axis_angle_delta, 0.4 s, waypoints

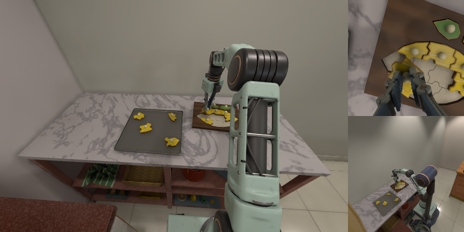R 636 -24 96, 0 0 -100, 47 -88 1, 16. Base. Camera 4 140 583, 74 5 -67, 6 -100 0

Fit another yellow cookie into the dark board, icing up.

position: -0.4 -8.3 -0.9; rotation: -0.02 0.01 1.00 20.1; gripper: 1.4
base: 0.0 0.0 0.0
